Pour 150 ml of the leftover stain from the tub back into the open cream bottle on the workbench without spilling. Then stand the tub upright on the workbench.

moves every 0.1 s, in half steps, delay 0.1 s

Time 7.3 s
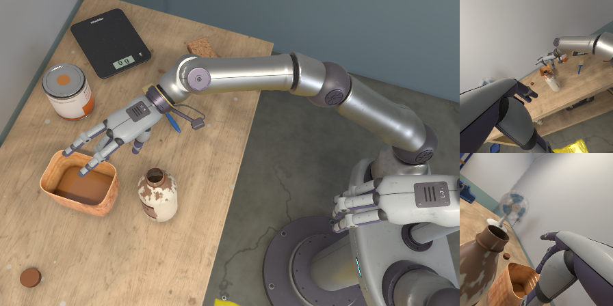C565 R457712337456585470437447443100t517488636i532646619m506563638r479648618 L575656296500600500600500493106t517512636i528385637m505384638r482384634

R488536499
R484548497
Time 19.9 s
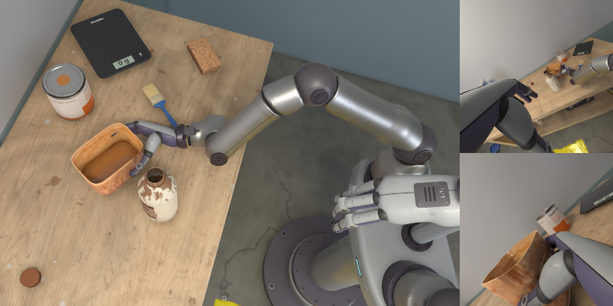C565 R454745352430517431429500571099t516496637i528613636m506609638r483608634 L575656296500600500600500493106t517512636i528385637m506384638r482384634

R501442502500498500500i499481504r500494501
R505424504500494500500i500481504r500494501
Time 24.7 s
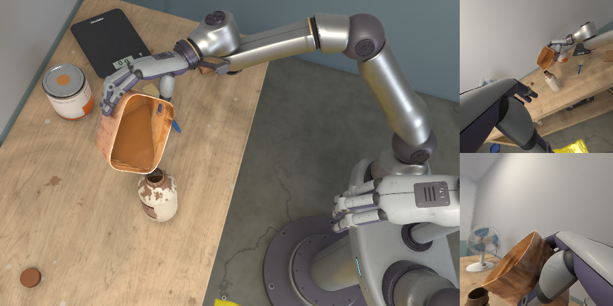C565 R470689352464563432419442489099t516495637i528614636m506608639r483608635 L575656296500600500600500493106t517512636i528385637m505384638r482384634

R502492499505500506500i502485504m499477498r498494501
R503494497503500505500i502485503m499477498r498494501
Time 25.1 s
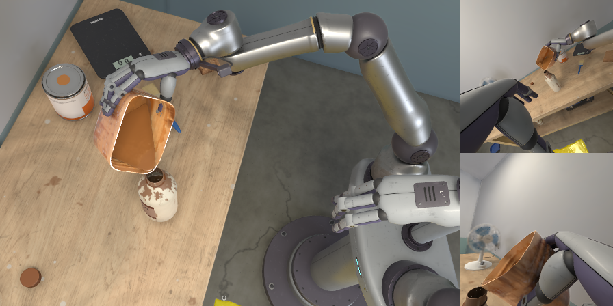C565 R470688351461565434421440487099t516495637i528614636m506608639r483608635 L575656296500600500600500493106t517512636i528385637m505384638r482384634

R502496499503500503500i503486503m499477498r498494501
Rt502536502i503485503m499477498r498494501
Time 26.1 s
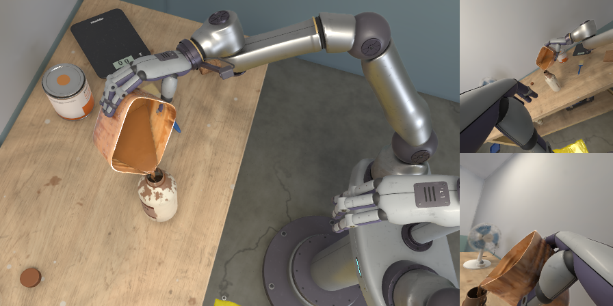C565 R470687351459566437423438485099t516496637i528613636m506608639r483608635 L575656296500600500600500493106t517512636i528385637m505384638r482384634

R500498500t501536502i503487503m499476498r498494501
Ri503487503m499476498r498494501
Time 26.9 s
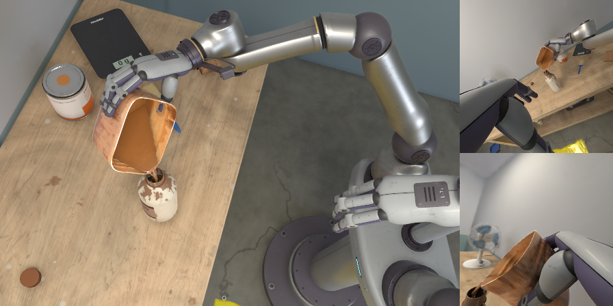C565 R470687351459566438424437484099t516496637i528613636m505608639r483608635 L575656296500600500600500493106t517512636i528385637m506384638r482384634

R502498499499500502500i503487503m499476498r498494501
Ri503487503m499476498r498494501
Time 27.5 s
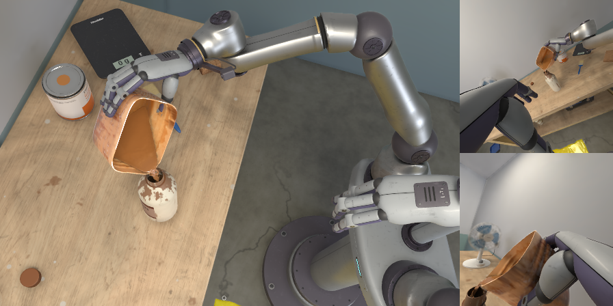C565 R471686351458566438424437483099t516496637i528613636m505608639r483608635 L575656296500600500600500493106t517512636i528385637m506384638r482384634

Ri503487503m499476498r497494501
R502496501499500502500i503487503m499476498r497494501
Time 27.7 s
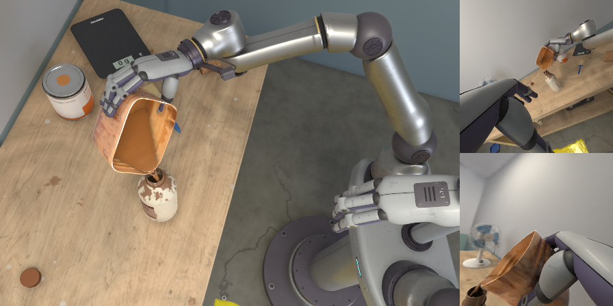C565 R471686351458567438424437483099t516496637i528613636m505608639r483608635 L575656296500600500600500493106t517512636i528385637m506384638r482384634

R502496499499500502500i503487503m499476498r497494501
Ri503487503m499476498r497494501
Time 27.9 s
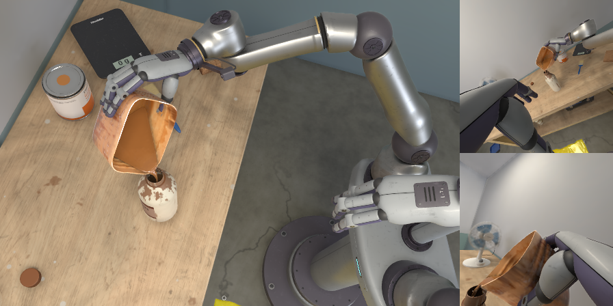C565 R471686351458567439425437483099t516496637i528613636m505609639r483608635 L575656296500600500600500493106t517512636i528385637m505384638r482384634

Ri503487503m499476498r497494501
R500498500501500502500i503487503m499476498r497494501
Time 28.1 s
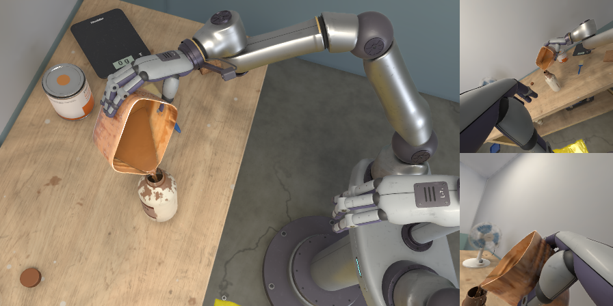C565 R471686350458567439425436483099t516496637i528613636m505608639r483608635 L575656296500600500600500493106t517512636i528385637m505384638r482384634

Ri503487503m499476498r497494501
Ri503487503m499476498r497494501
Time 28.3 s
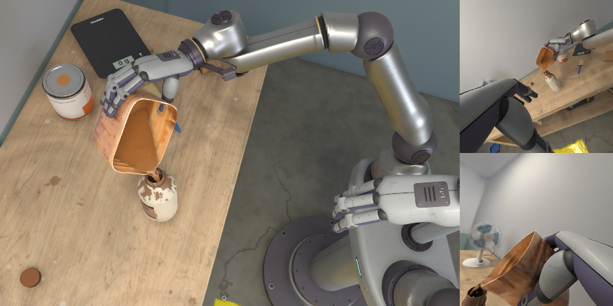C565 R471686350457567439425436482099t516496637i528613636m505609639r483608635 L575656296500600500600500493106t517512636i528385637m505384638r482384634

Ri503487503m499476498r497494501
Ri503486503m499476498r497494501
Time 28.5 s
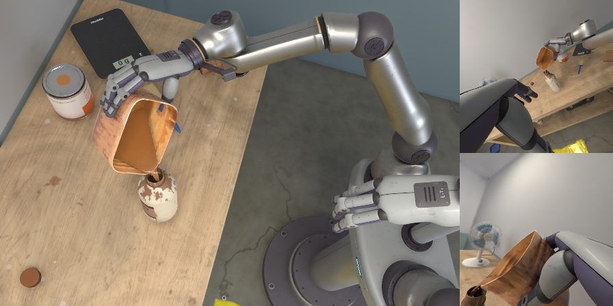C565 R471686350457567439425436482099t516496637i528613636m505609639r483608635 L575656296500600500600500493106t517512636i528385637m505384638r482384634

Ri503486504m499476499r497494501
R502498499502500501500i503487503m499476498r497494501
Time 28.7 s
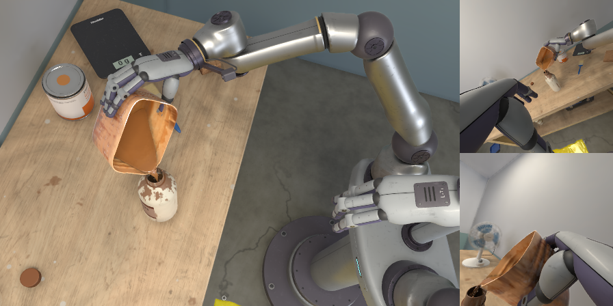C565 R471686350457567439425436482099t516496637i528613636m506609639r483608635 L575656296500600500600500493106t517512636i528385637m506384638r482384634

Ri503486503m499476498r497494501
R500496500i503486504m499476498r497495501
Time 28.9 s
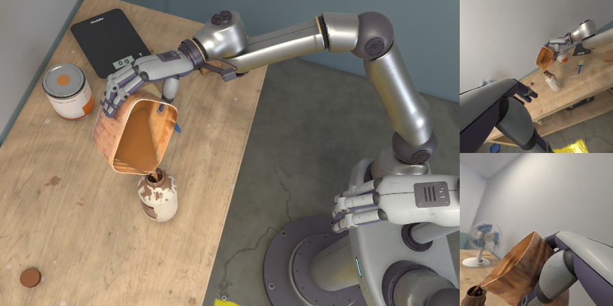C565 R471686350457567440425436482099t516496637i528614636m506608639r483608635 L575656296500600500600500493106t517512636i528385637m505384638r482384634

R500496500499500502500i503486503m499476498r497495501
Ri503486503m499476498r497495501
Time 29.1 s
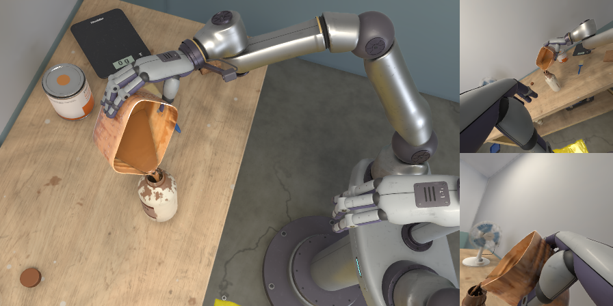C565 R471686350457567440425436482099t516496637i528613636m505608639r483608635 L575656296500600500600500493106t517512636i528385637m505384638r482384634

Ri503485503m499476498r497495501
R500498500502500501500i503486503m499476498r497495501
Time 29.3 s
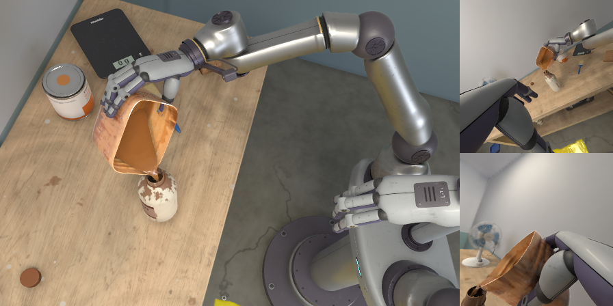C565 R471685350456567440426435482099t515496637i528613636m505608639r483608635 L575656296500600500600500493106t517512636i528385637m505384638r482384634

Ri503487503m499476498r497495501
Ri503487503m499476498r497495501
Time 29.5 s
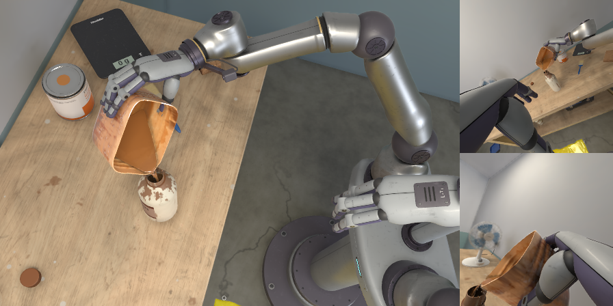C565 R471686350456567440426436481098t516496637i528613636m505609639r483609636 L575656296500600500600500493106t517512636i528385637m506384638r482384634

R502498501499500502500i503487503m499476498r497495501
Ri503487503m499476498r497495501
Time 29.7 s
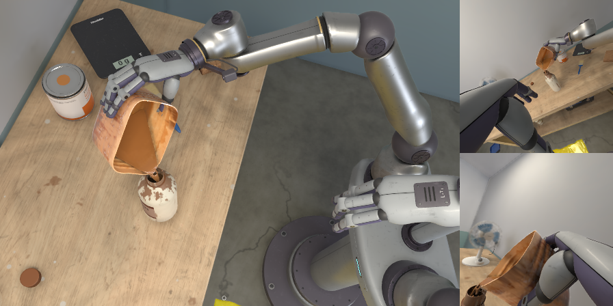C565 R471685350456568441426436481099t515496637i528613636m505609639r483609636 L575656296500600500600500493106t517512636i528385637m505384638r482384634

R501498498i503487503m499476498r497495501
Ri503487503m499476498r497495501
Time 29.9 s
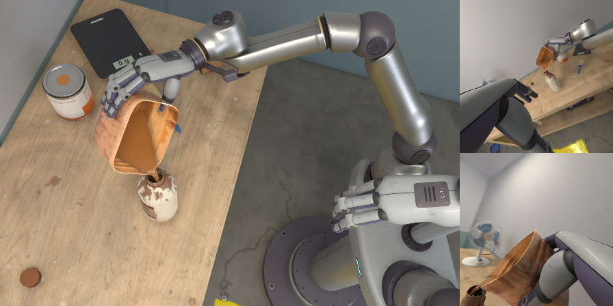C565 R471685350456567441426435481099t515496637i528613636m505609639r483609636 L575656296500600500600500493106t517512636i528385637m505384638r482384634

R500498500i503487503m499476498r497495501
Ri503487503m499476498r497495501
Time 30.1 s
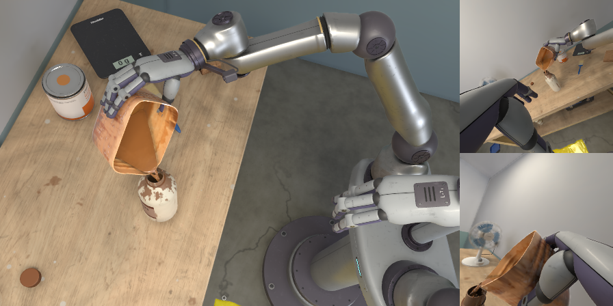C565 R471685350456567441426435481099t515496637i528613636m506609639r483609636 L575656296500600500600500493106t517512636i528385637m505384638r482384634

Ri503487503m499476498r497495501
Ri503487503m499476498r497495501
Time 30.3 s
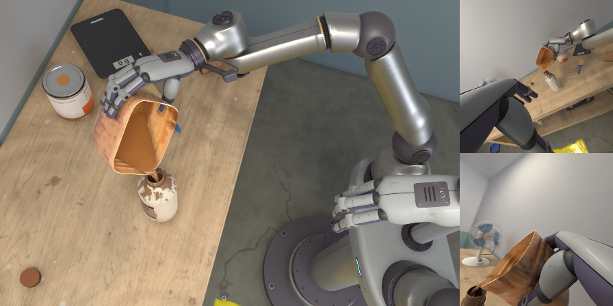C565 R471685350456567441426435481099t515496637i528613636m506609639r483609636 L575656296500600500600500493106t517512636i528385637m505384638r482384634

R502498501501500502500i503487503m499476498r497496501
Ri503487503m499476498r497496501
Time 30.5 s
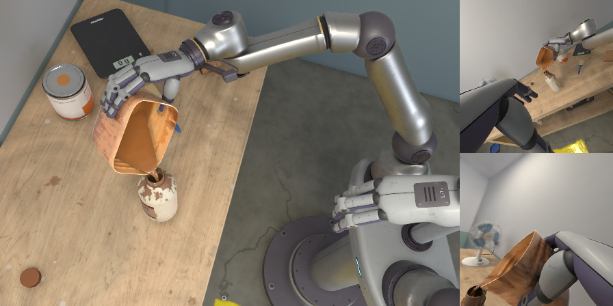C565 R471685350456567441426435481099t515496637i528613636m506609639r483609636 L575656296500600500600500493106t517512636i528385637m506384638r482384634

R501496498i503487503m499476498r497496501
R501496498501500502500i504487503m499476498r497496501
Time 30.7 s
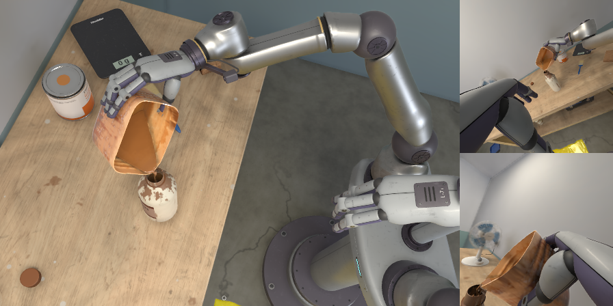C565 R471685350455567441427435480099t515496637i528613636m506609639r483609636 L575656296500600500600500493106t517512636i528385637m505384638r482384634

Ri504487503m499476498r497496501
Ri504487503m499476498r497496501
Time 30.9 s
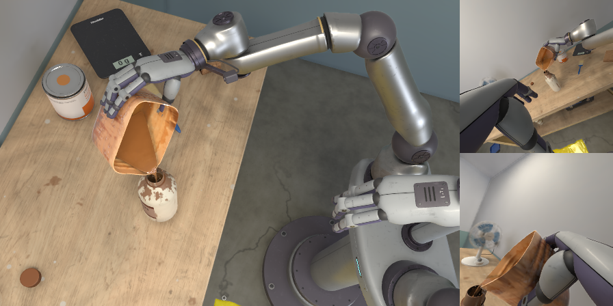C565 R471685350455567442427434480099t515496637i528613636m505609639r483609636 L575656296500600500600500493106t517512636i528385637m505384638r482384634

R502498501i504487504m499476498r497496500
R502496501501500502500i504486504m499475498r497496500
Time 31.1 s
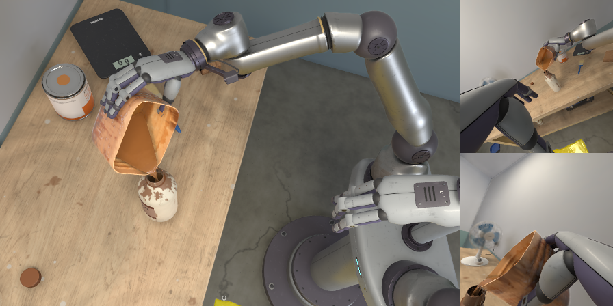C565 R471685350455567442428434480099t515496637i528613636m505609639r483609636 L575656296500600500600500493106t517512636i528385637m505384638r482384634

Ri504486504m499476498r497496500
R501498498i504485503m499476498r497496501
